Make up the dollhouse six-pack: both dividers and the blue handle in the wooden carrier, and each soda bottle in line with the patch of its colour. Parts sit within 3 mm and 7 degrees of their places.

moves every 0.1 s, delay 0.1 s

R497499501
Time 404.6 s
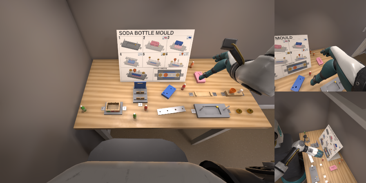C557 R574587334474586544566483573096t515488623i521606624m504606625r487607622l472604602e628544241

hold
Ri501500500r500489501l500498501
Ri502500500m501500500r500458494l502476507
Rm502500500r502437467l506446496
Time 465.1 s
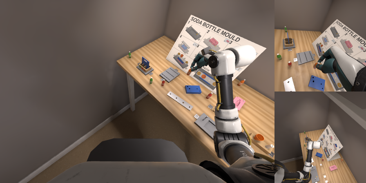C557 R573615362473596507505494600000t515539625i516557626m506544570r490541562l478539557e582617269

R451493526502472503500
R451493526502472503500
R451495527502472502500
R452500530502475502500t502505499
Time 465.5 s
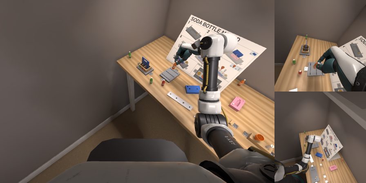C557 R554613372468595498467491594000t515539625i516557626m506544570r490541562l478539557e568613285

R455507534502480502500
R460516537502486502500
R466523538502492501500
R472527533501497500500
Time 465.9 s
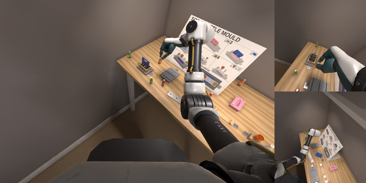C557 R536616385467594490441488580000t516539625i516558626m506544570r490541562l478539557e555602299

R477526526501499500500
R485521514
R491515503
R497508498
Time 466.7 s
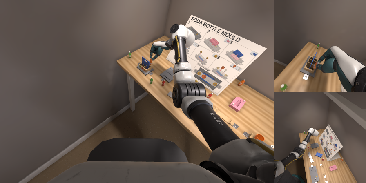C557 R526629396467594490438487578000t516539625i516558626m506544570r490541562l478539557e547594305

Rt500504498
hold
hold
hold
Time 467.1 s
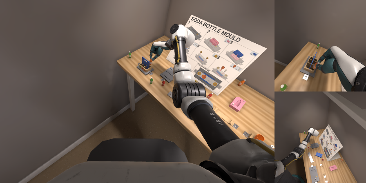C557 R526629396467594490439487578000t516539625i516557626m506544570r490541562l478539557e547594305

R500498498
hold
hold
hold
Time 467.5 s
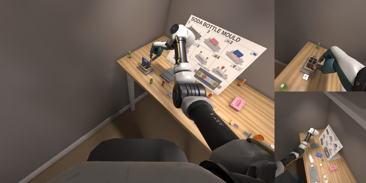C557 R526629396467594490439487578000t515539625i516557626m506544570r490541562l478539557e547594305

R496504498500500499500
R494509497500499498500
R491508496
R490504497
R493503497
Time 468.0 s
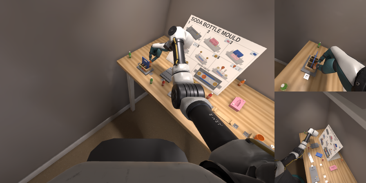C557 R525631395469594489438488577000t515539625i516557626m506544570r490541562l478539557e546595304

R497506498
R499509498501500496500
R499510498502500493500
R496509498503500492500
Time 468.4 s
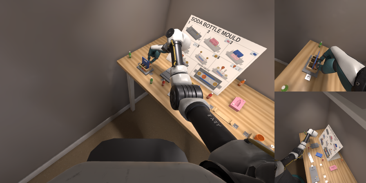C557 R524634395470595490438489577000t515539625i516557626m506544570r490541562l478539557e545596304

R495507498503500492500
R495506497
R497503498
R499500499
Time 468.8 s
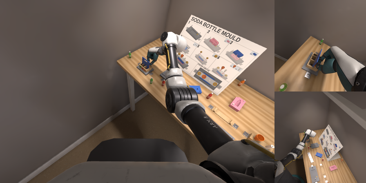C557 R523638394479598493437492577000t515539625i516557626m506544570r490541562l478539557e541598302

hold
hold
hold
Rt500503499i500497499
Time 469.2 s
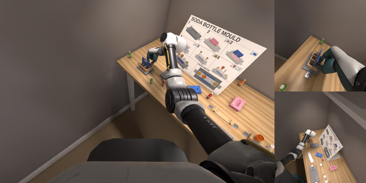C557 R523639394480598493437492577000t515539625i516557626m506544570r490541562l478539557e541598302

Rt500501500i500499500
Rt500499500i500501500
Rt500497500i500503500
R499498499t500495500i499505500
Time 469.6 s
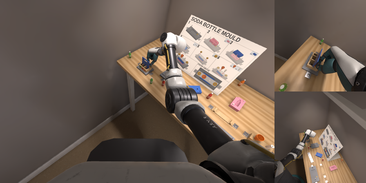C557 R523639394479598493437492577000t515537625i516559626m506544570r490541562l478539557e541598302

hold
Rt500497500i500501500m500500502r500500502l500500501
Rl500500502
Rm500500502
R499498499m500500502r500500502l501500502
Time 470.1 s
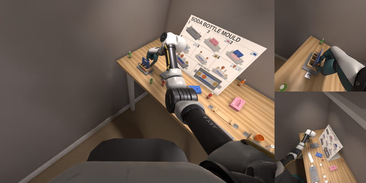C557 R523639395479598493437492577005t515533625i516562626m506544571r490541564l478539558e541598302

R499497499m500500502
Rm500500502
Rr500499501
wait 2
R501488500
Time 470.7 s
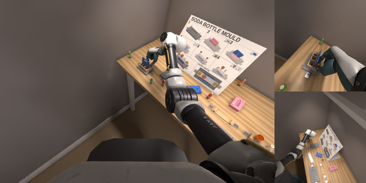C557 R523638395479598493437492577005t515533625i516562626m506544574r490540566l479539560e541598302

R504477500t500497500i499502500
R510470496501500499500
R515474489502498498500
R525483477505496496500
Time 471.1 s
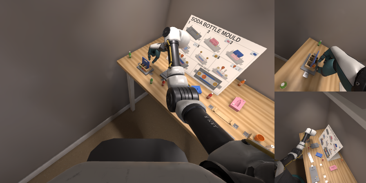C557 R526630393481598494436492576008t515530625i515563626m507544574r490540566l479539560e543598302

R532491468507495494500
R533498464507495494500
R529498469506495494500
R520499478504496496500
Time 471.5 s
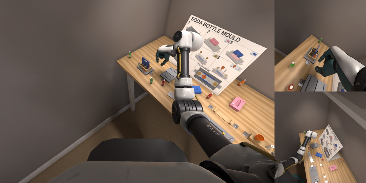C557 R539627382488599503431490571009t515530625i515563626m507544574r490540566l479539560e550610293

R512499486502498497500
R505499493
R501499497
hold
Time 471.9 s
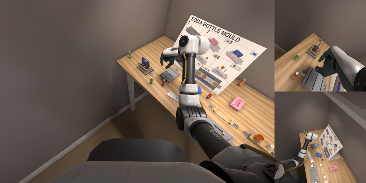C557 R543628378491599504429490570009t515530625i515563626m507544574r490540566l479539560e552612290

hold
B500497498
B498490492
B496480485
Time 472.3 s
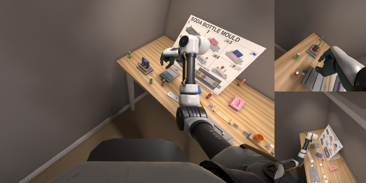C557 R543628378491600504429491570009t515530625i515563626m507544574r490540566l479539560e553612290

B494470478
B493462472
B492458469
B492457468
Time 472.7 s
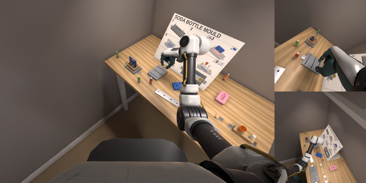C557 R544628378491600504429491570009t515530625i515563626m507544574r490540566l479539560e551612290

B492461470
B493466473
B495474480
B497484488
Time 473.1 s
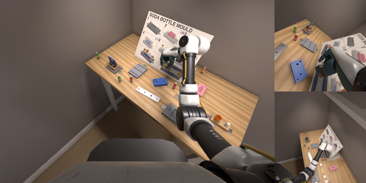C557 R542628378491599504429490570009t515530625i515563626m507544574r490540566l479539560e551612290

hold
hold
hold
hold
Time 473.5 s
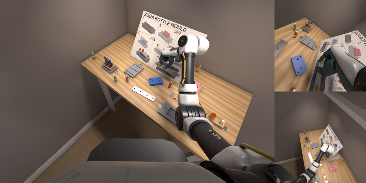C557 R542628378491600504429491570009t515530625i515563626m507544574r490540566l479539560e552612290

hold
hold
hold
hold
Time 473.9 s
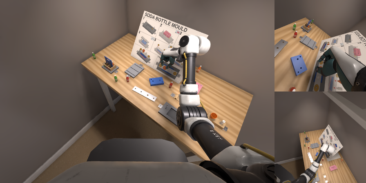C557 R543628378491599504429491570009t515530625i515563626m507544574r490540566l479539560e553612290

hold
R510496494502499498500
R524493488504497497500
R539492481506496495500
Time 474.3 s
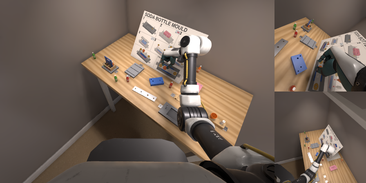C557 R547627376493600506428491568009t515530625i515563626m507544574r490540566l479539560e557613288

R546493477507495495500
R549495476507495494500
R549497476507494494500
R549498476507494494500
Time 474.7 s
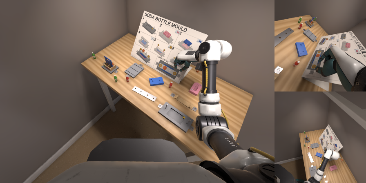C557 R564625369499599515423490563009t515530625i515563626m507544574r490540566l479539560e570615281

R550499476508494494500
R552499479508494493500
R551499485509494493500
R545500505509494492500
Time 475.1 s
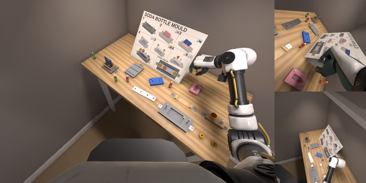C557 R584625361506597525417491556009t515530625i515563626m507544574r490540566l479539560e593610266

R538502525510493492500
R529504542509493492500
R522507548508495493500
R515512544506496495500
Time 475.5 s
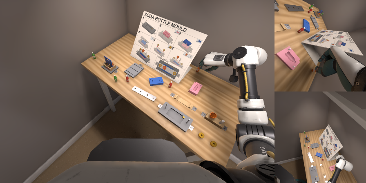C557 R599627372513592538412493547009t515530625i515563626m507544574r490540566l479539560e597605269

R511516536504497496500
R507515523
R502510513
R499505504
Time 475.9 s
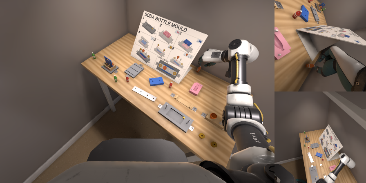C557 R604633385515589543410494543009t515530625i515563626m507544574r490540566l479539560e589600285

R498501501
hold
hold
hold
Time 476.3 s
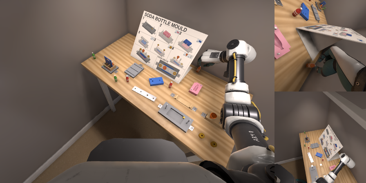C557 R604634386515589543410495544009t515530625i515563626m507544574r490540566l479539560e588600286

hold
hold
R498497499
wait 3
R500507504
R501515508
R501516509
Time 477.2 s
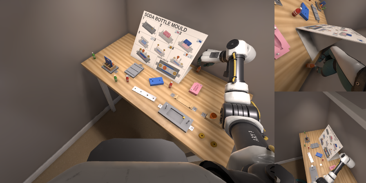C557 R604636388515589543410495544009t515530625i515563626m507544574r490540566l479539560e586599288

R501511506
hold
hold
hold
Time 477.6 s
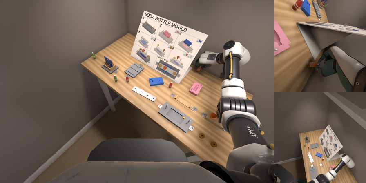C557 R605641390515589543410495543009t515530625i515563626m507544574r490540566l479539560e585597290

Rt500507500i501493500
hold
Rt500506499i501492499
R499498499t500506500i501492499
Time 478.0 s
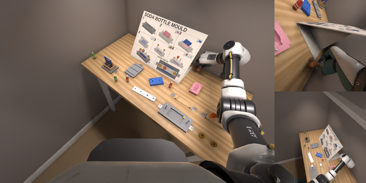C557 R605641390515589543410495544000t515536625i516557626m506544574r490540566l479539560e585597290

Rt500501499i501496499
Rt501503498i501496498m500500499r500500499l500500499
Rt501504498m500500497r500500498l500500498
Rr500500497
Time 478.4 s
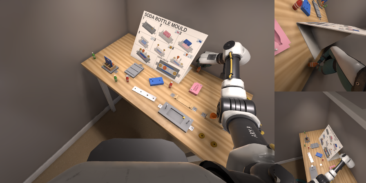C557 R605641390515589543410495544000t515535624i516555626m506544574r490540566l479539559e585597290

Rm500500497l500501498
hold
hold
R499489498
R498479496
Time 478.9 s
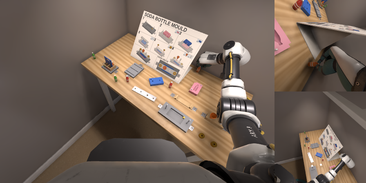C557 R605640390515589543410495544000t515536624i516555625m507544570r491540563l479540557e585597290

R498465489501501499500
R497454483501502500500r499501499
R497447477501503500500
R497446474500503500500
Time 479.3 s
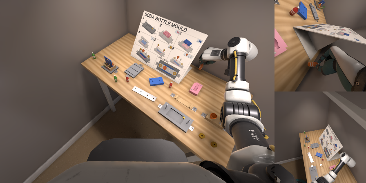C557 R604626386517589543411495545000t515536624i516555625m507544570r490541562l479540557e591600283

R497452467500505500500
R495459460501507500500
R492469452501510500500
R485476450502512500500
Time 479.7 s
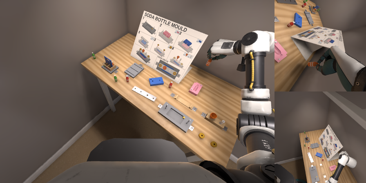C557 R604610374520588543414495551000t515536624i516555625m507544570r490541562l478540557e600600273

R468484463502514500500
R452490482502515500500
R448494500502514500500
R453497511502512499500
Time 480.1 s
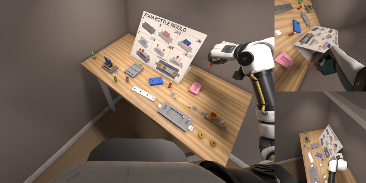C557 R591604361529587541426493567000t515536624i516555625m507544570r490541562l478540557e598608263

R457499515501510499500
R457500515501510499500
R457499514501511499500
R456501513501511499500
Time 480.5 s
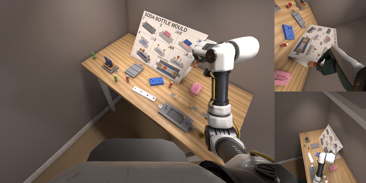C557 R575604365535586538437492577000t515536624i516555625m507544570r490541562l478540557e564619277

R455503512501510499500
R462504510501508499500
R474503507501506499500
R487502504
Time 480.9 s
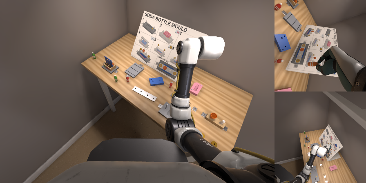C557 R560605370540585534447491584000t515536624i516555625m507544570r490541562l478540557e536618281

R495500501
hold
hold
hold
